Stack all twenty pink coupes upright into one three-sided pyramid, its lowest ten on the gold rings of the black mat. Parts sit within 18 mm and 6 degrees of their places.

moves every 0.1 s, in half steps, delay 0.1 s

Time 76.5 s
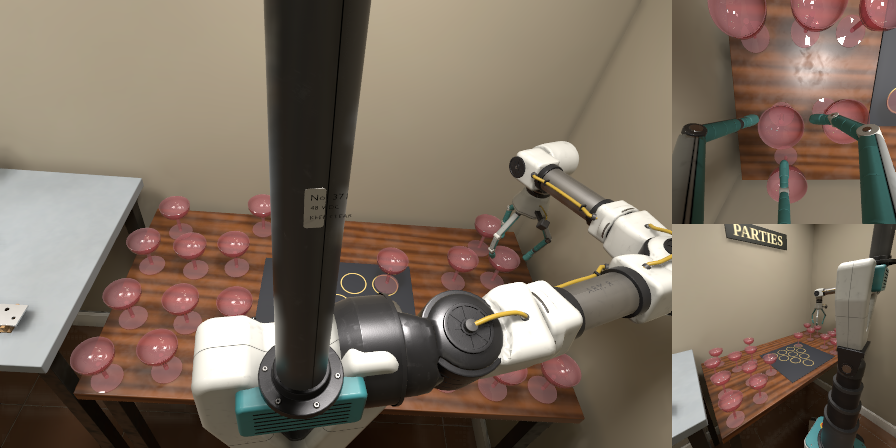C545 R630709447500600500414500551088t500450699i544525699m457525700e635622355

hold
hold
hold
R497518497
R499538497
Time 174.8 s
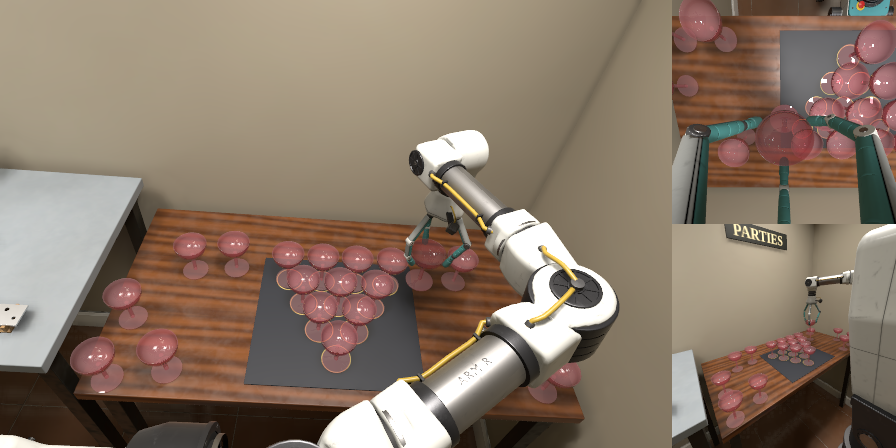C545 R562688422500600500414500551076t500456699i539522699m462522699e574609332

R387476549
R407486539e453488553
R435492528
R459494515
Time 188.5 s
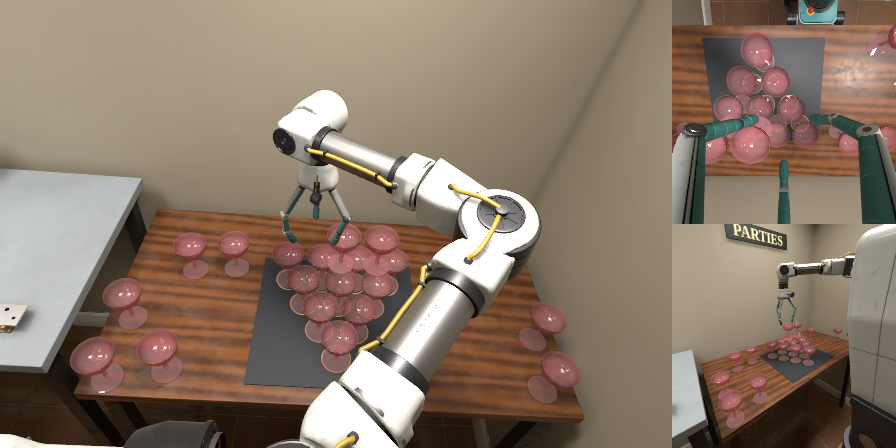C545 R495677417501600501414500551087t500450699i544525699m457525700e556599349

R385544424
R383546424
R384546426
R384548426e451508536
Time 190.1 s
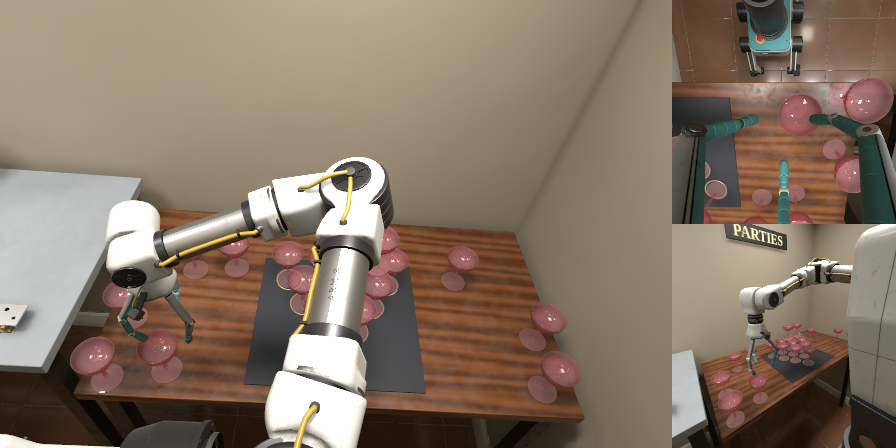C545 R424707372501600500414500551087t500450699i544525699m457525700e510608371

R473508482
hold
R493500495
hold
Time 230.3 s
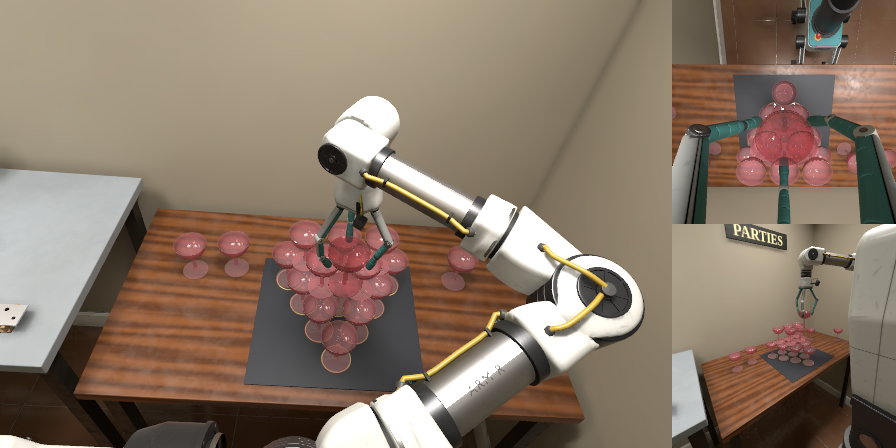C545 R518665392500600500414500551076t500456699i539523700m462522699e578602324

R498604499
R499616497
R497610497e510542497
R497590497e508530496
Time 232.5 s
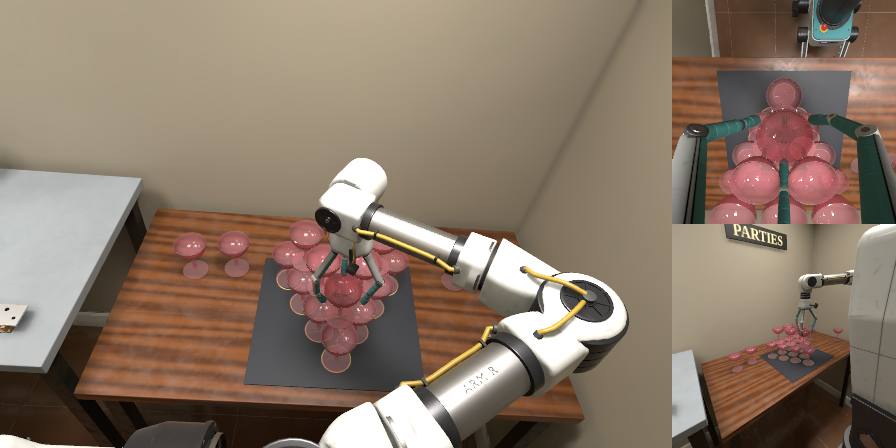C545 R518689392500600500414500551086t500451699i543525700m457524699e579611324

R497436497
R497446497
R498464499
R498480499
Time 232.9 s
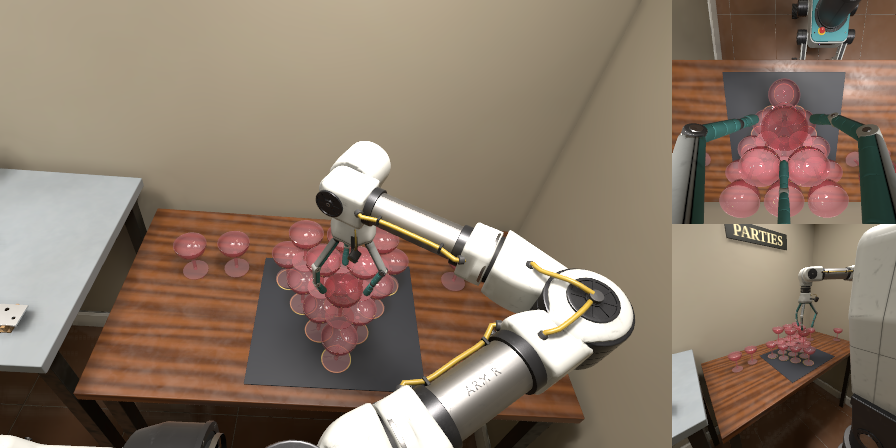C545 R518680392500600500414500551088t500450699i544526700m456525699e579608324

hold
hold
hold
hold
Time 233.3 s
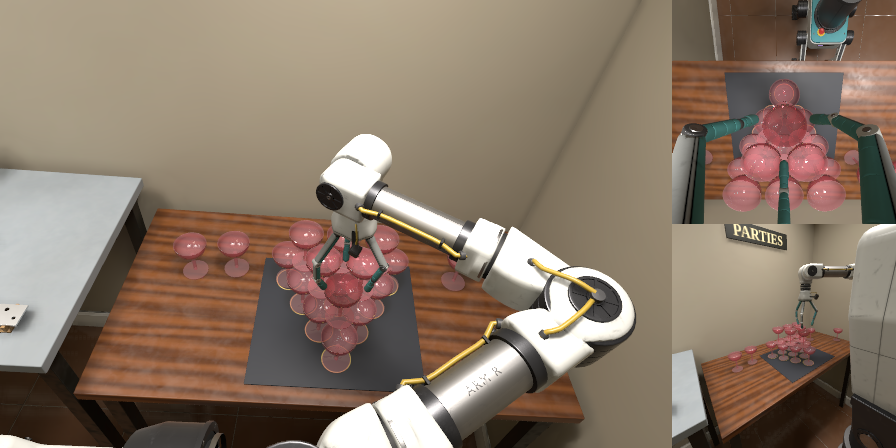C545 R518679392500600500414500551088t500450699i544526700m456525699e579608324

B503496503
B509486511
B518474521
B523466526
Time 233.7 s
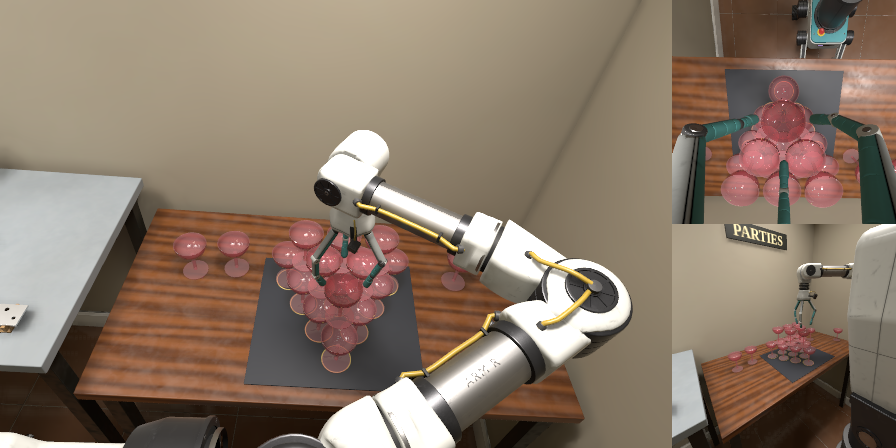C545 R518678400501600500412500547088t500450699i544526700m456525699e583608332

B522468525
B514478517
hold
hold
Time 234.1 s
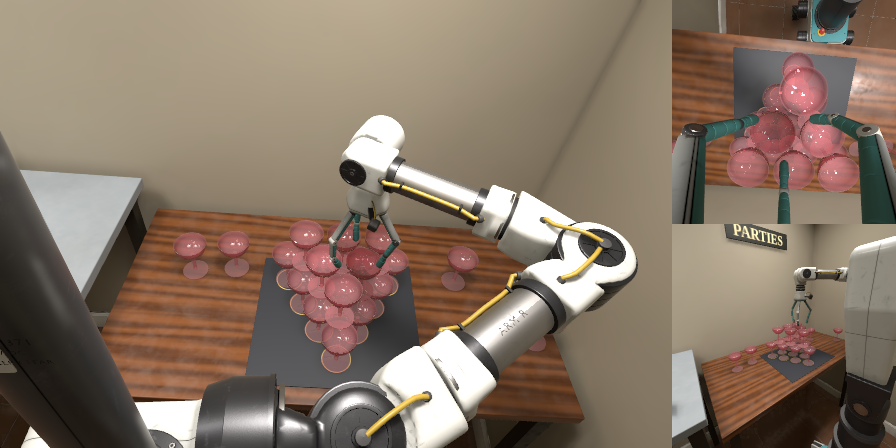C545 R525680409499600500410499544088t500450699i544526700m456525699e590608345

hold
hold
hold
hold
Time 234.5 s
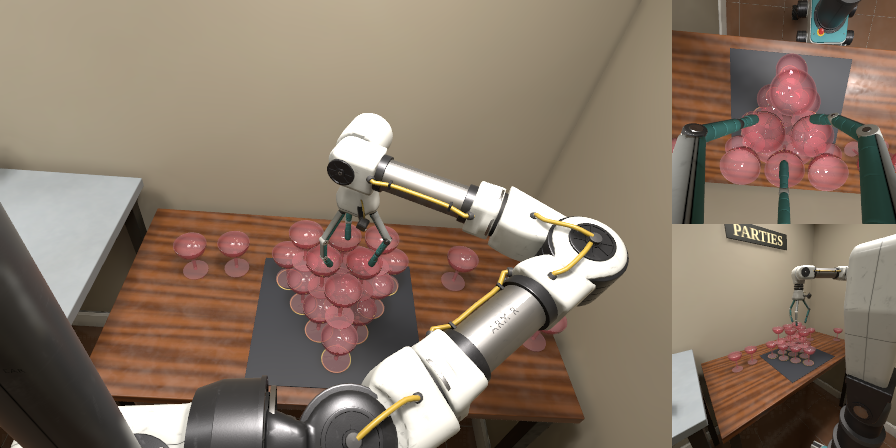C545 R520678408501600500410501544088t500450699i544526700m456525699e588607346

R510500497
hold
hold
hold
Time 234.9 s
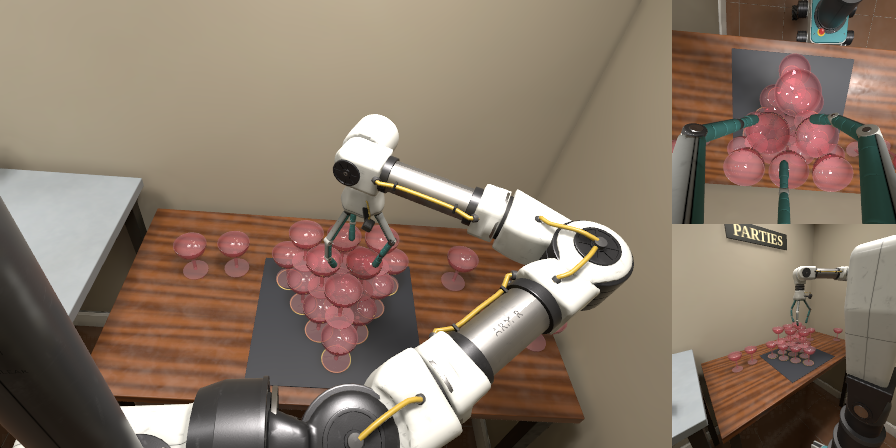C545 R522679408500600500410500544088t500450699i544526700m456525699e589608345

hold
R486478503
R473460511
R441452528
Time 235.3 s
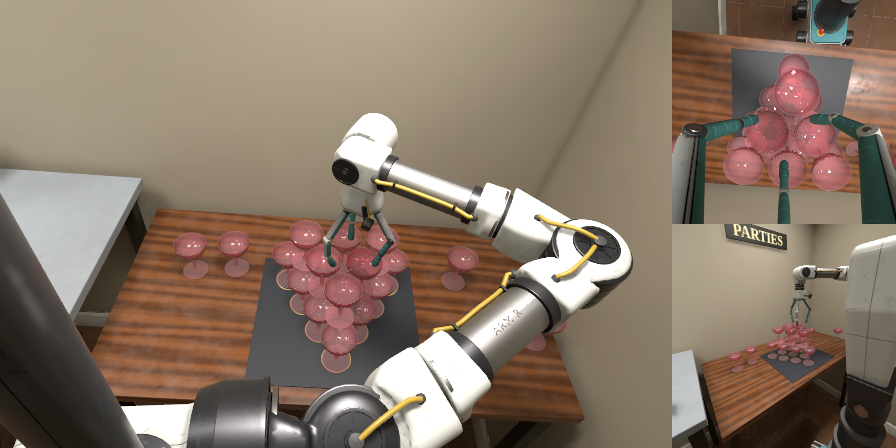C545 R520675409500600500410500544088t500450699i544526700m456525699e588607346

R410456544500502500500
R386472557e419468583
R373488563
R369502563
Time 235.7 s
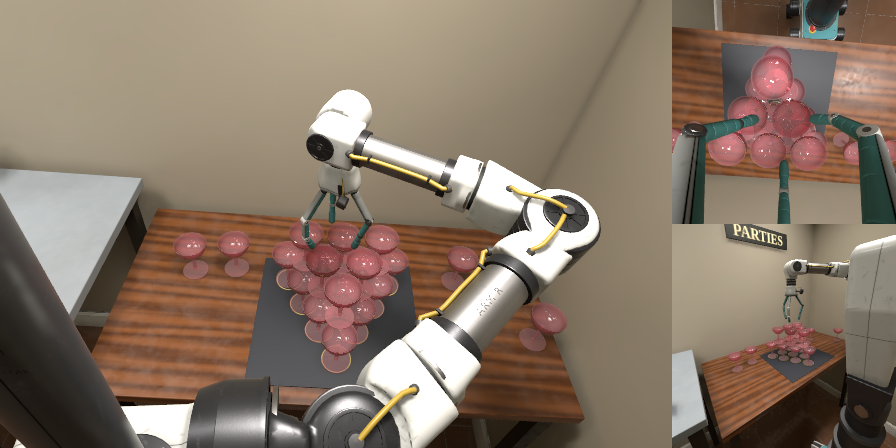C545 R505671417500600500410500544088t500450699i544526700m456525699e576602359

R369514563
R371526564502502501500
R373534565e389508573
R376542562502502501500
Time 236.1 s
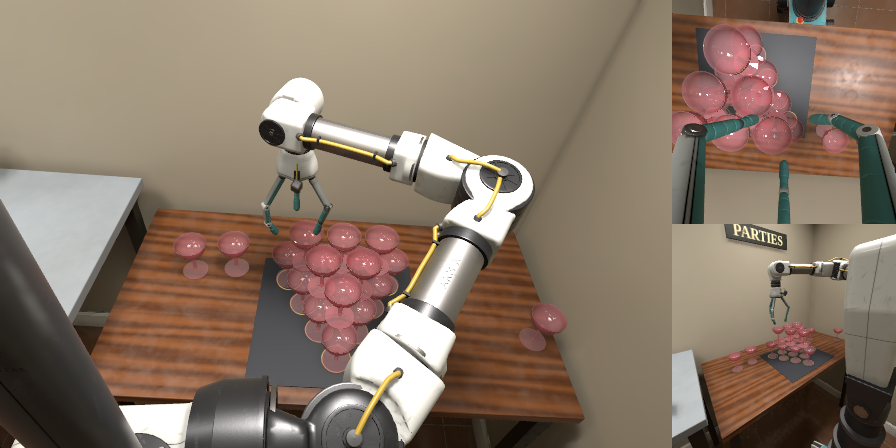C545 R482676429500600499411501545088t500450699i544526700m456525699e557601372

R376548560
R379556558502502501500
R383564558
R389572556e381546542
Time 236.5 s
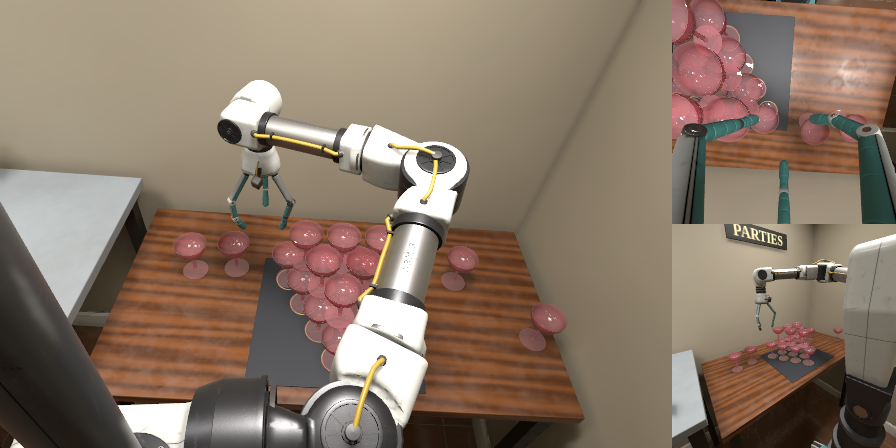C545 R465684437500600499411501546088t500450699i544526700m456525699e538606382

R394582551e382546534
R408590543
R426594535502502501500
R452588521
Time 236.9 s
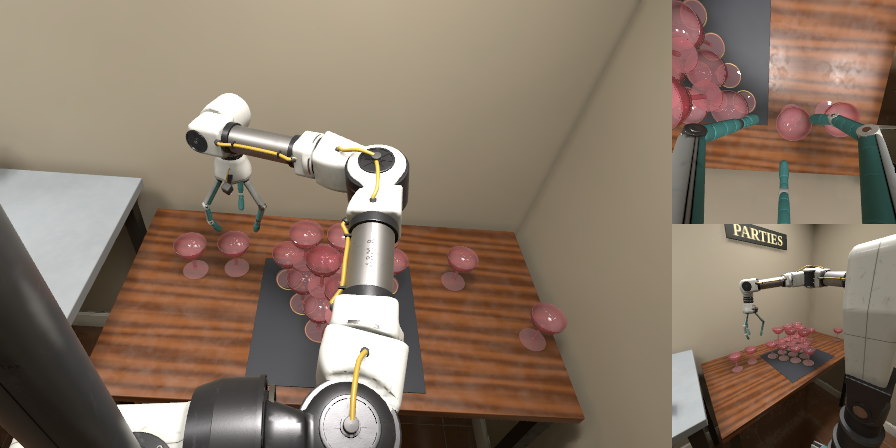C545 R450698445500600499411501546088t500450699i544526700m456525699e520614387

R475572510
R490548503
R496528499
hold
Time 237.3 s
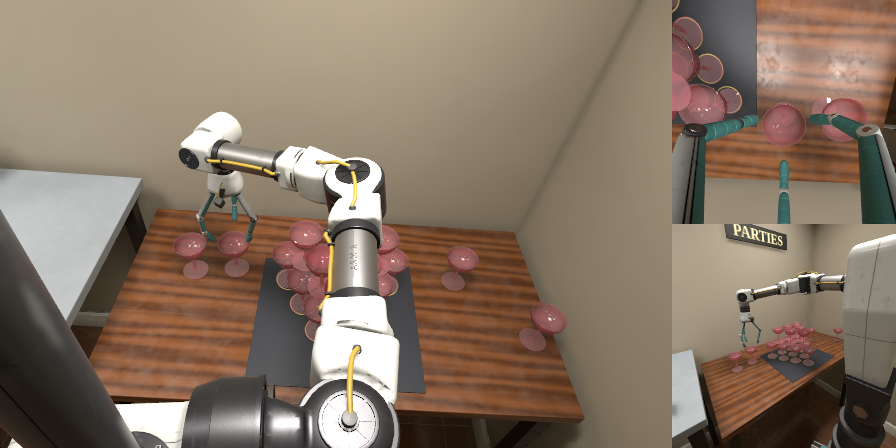C545 R447708447500600499412500547088t500450699i544526700m456525699e516620387

hold
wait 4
R501498498
hold
hold
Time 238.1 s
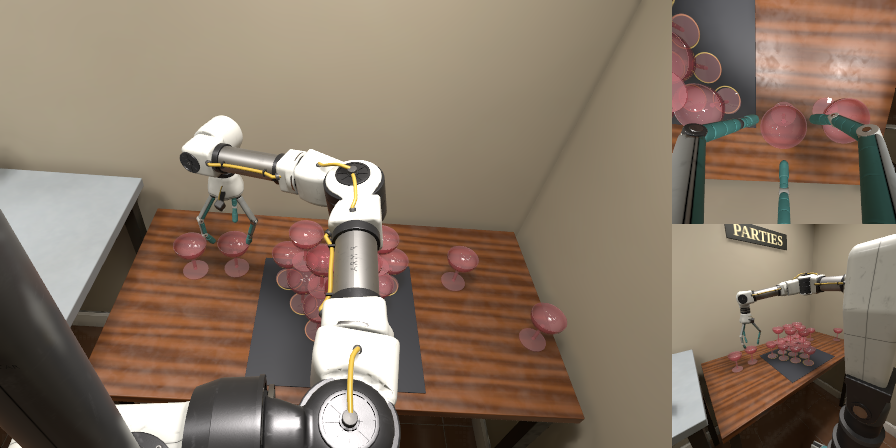C545 R447709447500600500412500547088t500450699i544526700m456525699e516620387

hold
hold
R499518496
R499538496500498500500
R499552496
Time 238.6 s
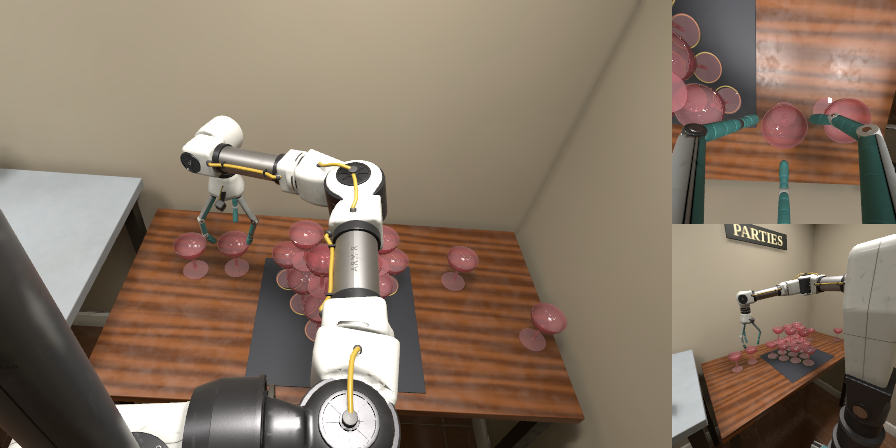C545 R447711447500600500412500547088t500450699i544526700m456525699e516622387

R499552497e489524500
R499540497e489522502
R499528497e491514501
Re496512501
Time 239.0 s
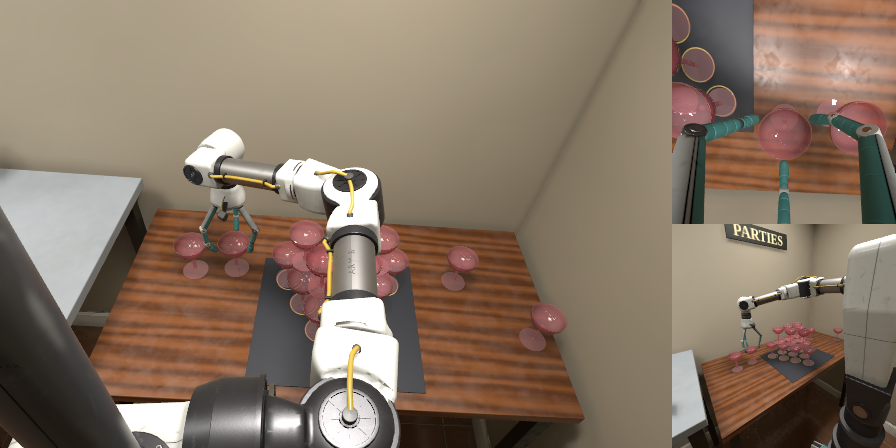C545 R447719447500600500411500546088t500450699i544526700m456525699e515625387

hold
hold
hold
Rt500503500i498498500m502499500
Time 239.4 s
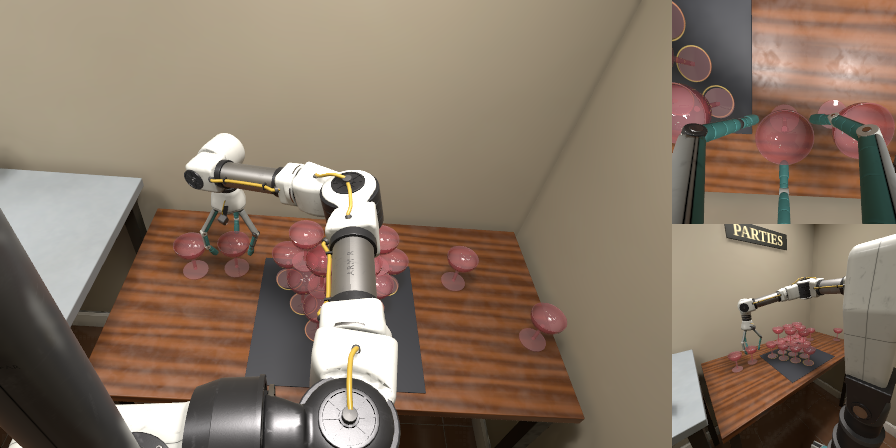C545 R447720447500600500411500546087t500451699i543525700m457525699e515625387

Rt500505500i496497500m504498500
Rt500505500i496497500m504497500
Rt500505500i496498500m504497500
Rt500501500i499500500m501499500
Rt500505499i494497499m506497499
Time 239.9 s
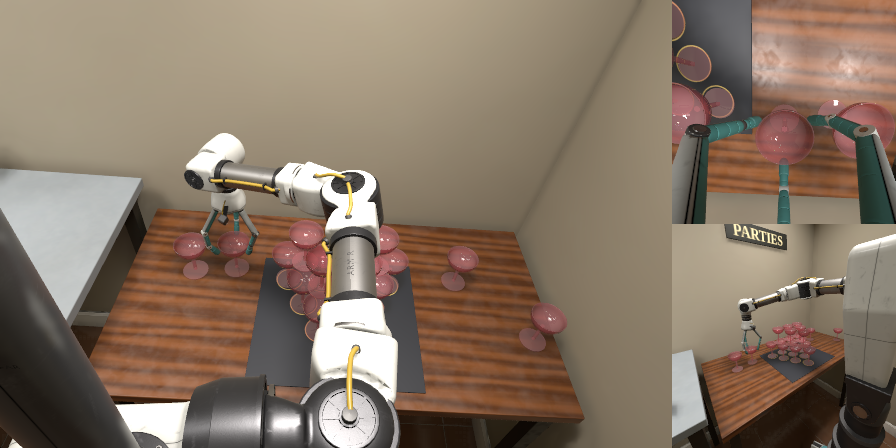C545 R447720447500600500411500546076t500457699i539523700m462522699e515625387

R499494497
R499476497i494496500
R501448498i494496499m505497500
R506410496
R511382493e523438495
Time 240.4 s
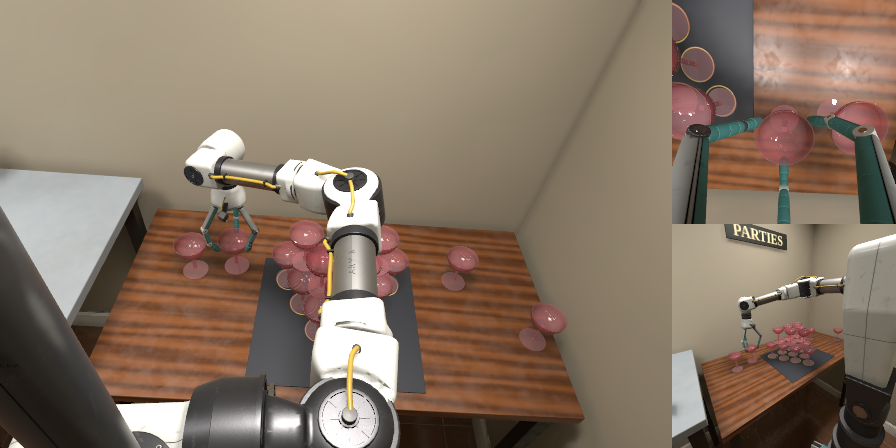C545 R448714447500600500411500546074t500457699i538522699m462522699e516622387

R520364492
R527358489
R539358486
R548362483e546434485
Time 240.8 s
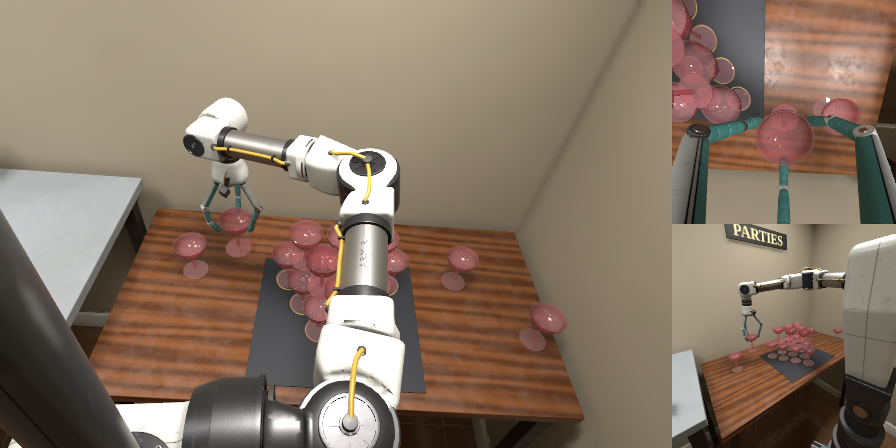C545 R453689445500600500411500546074t500457699i538522699m462521699e522611386

R560368481501502498500e554434479
R569374478e560436475
R580382473e570444470
R591392471498502499500e576450466
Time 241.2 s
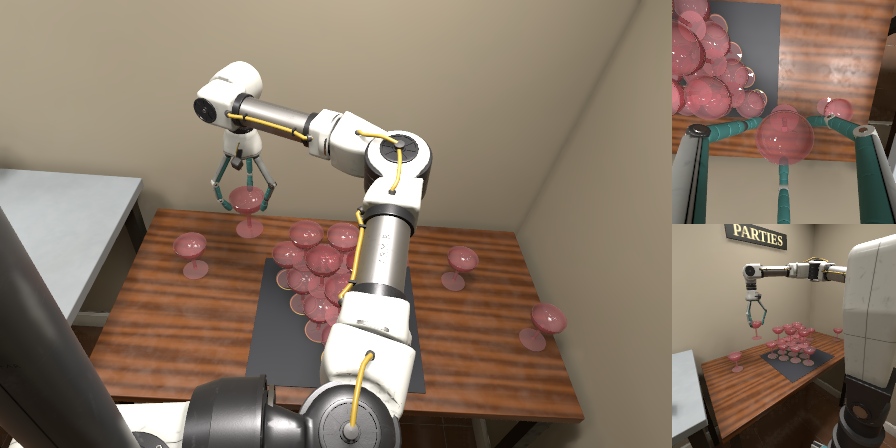C545 R464670442500600501412500547074t500457699i538522699m462521699e533600382

R604404470498502499500
R614416467
R621432465500502500500
R626446463e600486447
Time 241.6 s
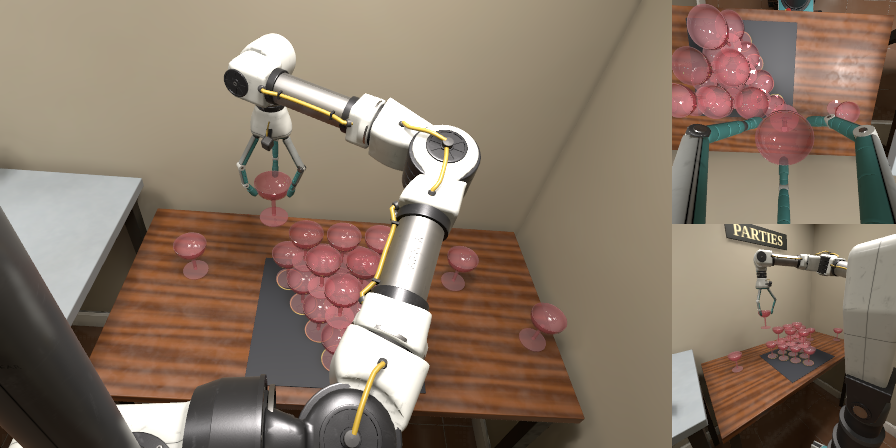C545 R480658438500600501412500548074t500457699i538522699m462521699e548595375

R631462462498504499500e602496441
R633474461e599500438
R636488460
R636500460499502497500
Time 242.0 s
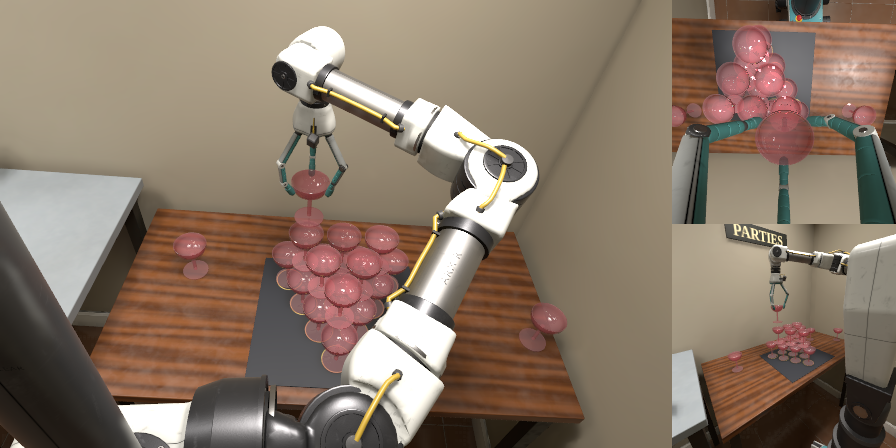C545 R502653433500600500413500549074t500457699i538522699m462521699e564594366

R633510461
R624516464501502498500
R603518469500502500500
R577516475e548518456
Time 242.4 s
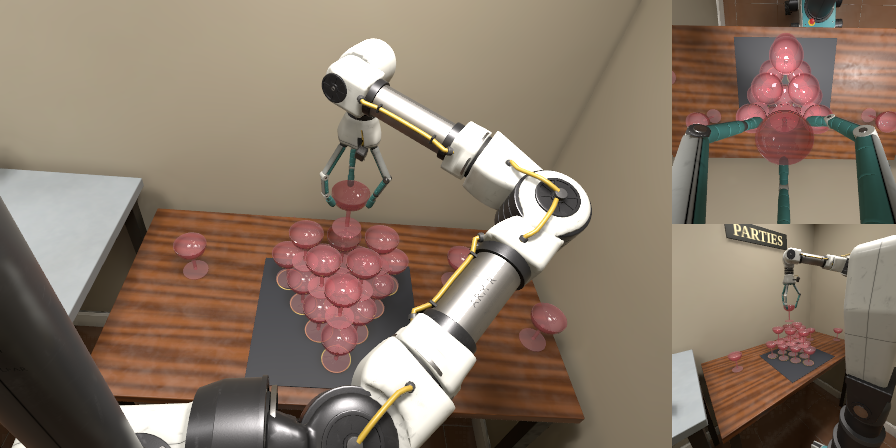C545 R523656427500600500413500550074t500457699i538522699m462521699e578599355

R548510483e530510470
R527504491
hold
hold
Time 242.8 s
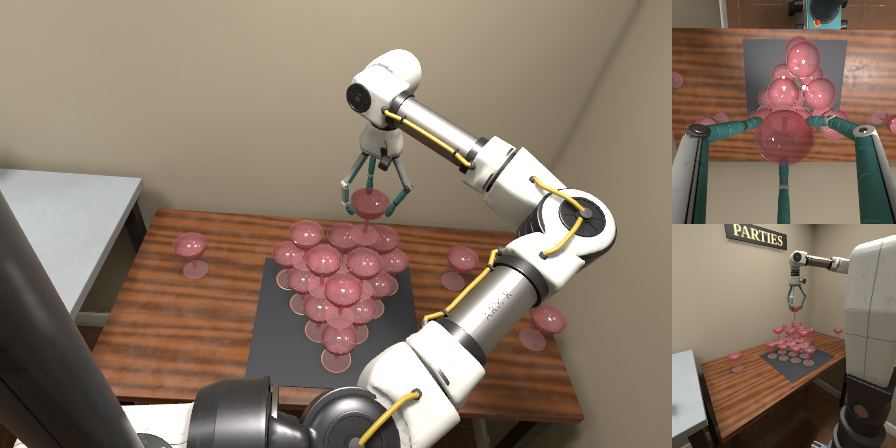C545 R530658426500600500414500550074t500457699i538522699m462521699e582600351

hold
hold
R498510495501502498500
R498522495
R498532495
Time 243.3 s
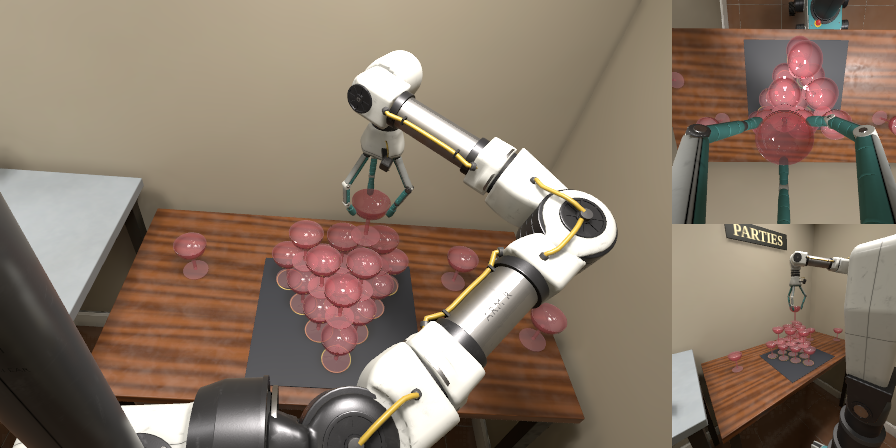C545 R530659425500600500414500551074t500457699i538522699m462521699e582601351

R498530495
R497522497
R497512497
hold
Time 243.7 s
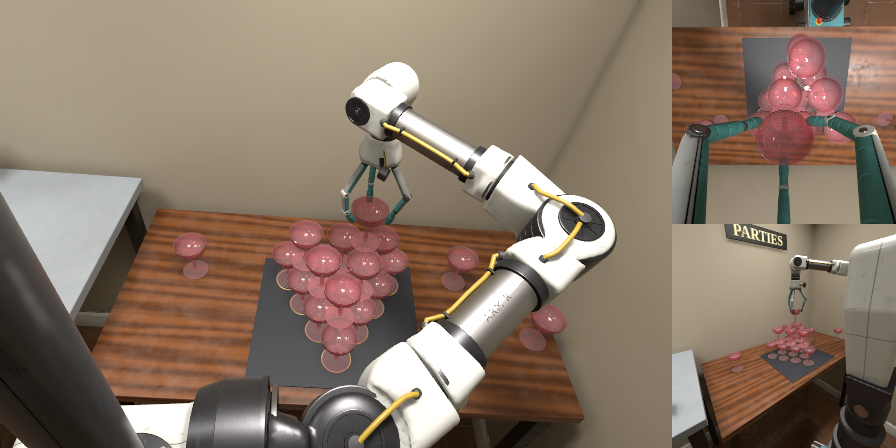C545 R530664425501600500414500551074t500457699i538522699m462521699e583603351

hold
R499498497
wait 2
R497498497t500502500i497499500m503498500
R497500497t500501500i500500501m500500501
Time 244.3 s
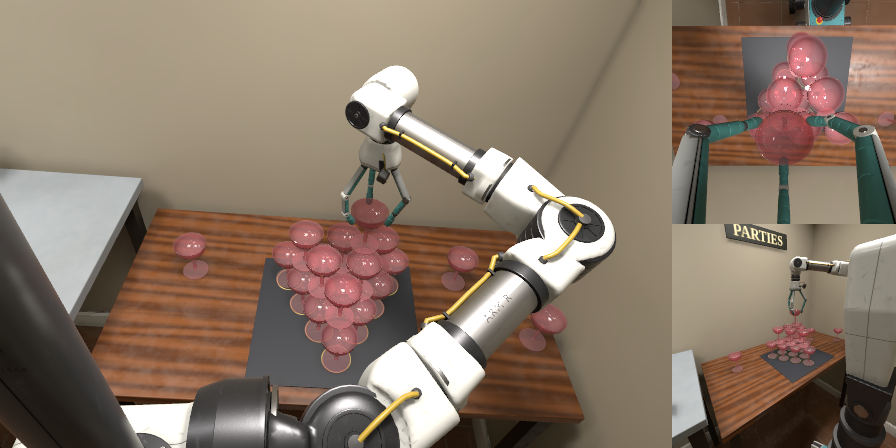C545 R530665425501600500414500551075t500457699i539523700m461522700e583603351

Rt500499500i501500500m499501500
R496498499t500498500i501500500m499501500
R498490499t500497500i502501499m498501499
R498482499t500497500i503502500m497501500
R499466497t500495500i504502500m496502500
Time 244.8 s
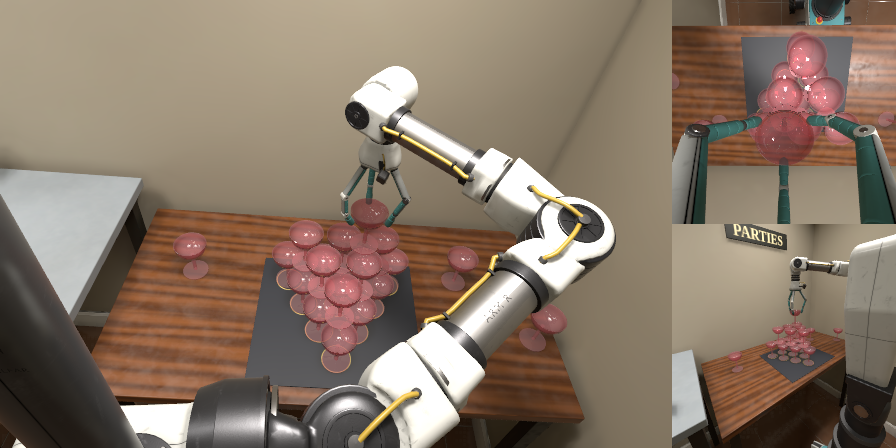C545 R530664425501600500414500551080t500454699i540523699m460523699e583603351

R499450497m497502500
R510420502
R528398506e493468495
R561410513e500472489
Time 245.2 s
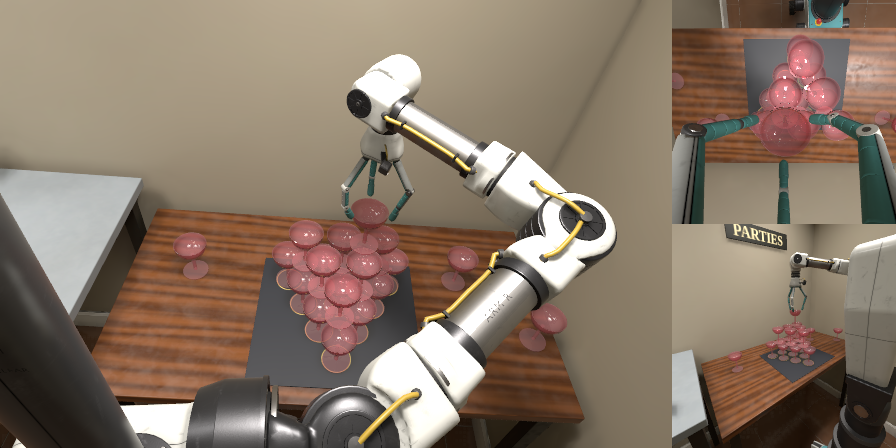C545 R531653426500600500414500551087t500450699i544525699m456525700e582599351

R594442521
R618492527
R627528531
R625558530
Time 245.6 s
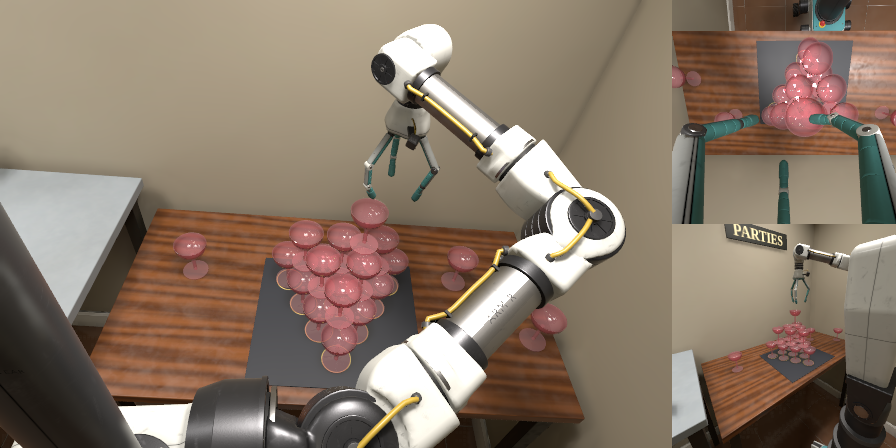C545 R545648430500600500414500551087t500450699i544525699m456525700e584599349

R620572528e523538485
R614584526e519538490
R608590524e515538493
R604598525e510538497
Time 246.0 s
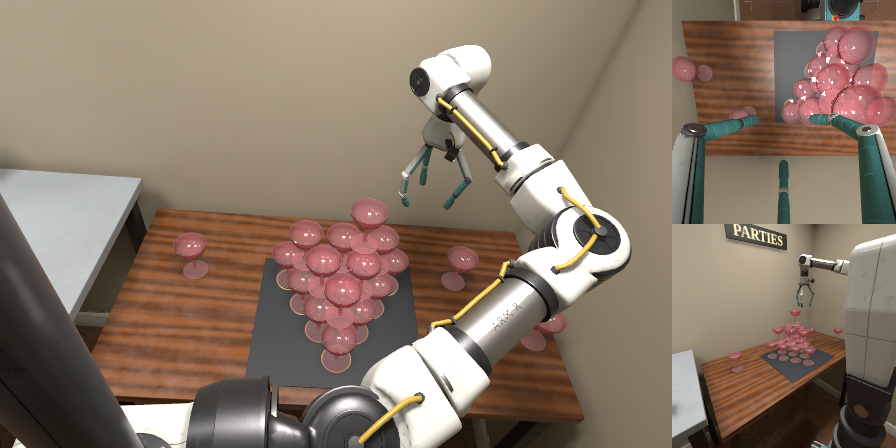C545 R565660435500600500414500551087t500450699i544525699m456525700e587605347

R600600523e506536500
R598604523
R593606521
R589612519
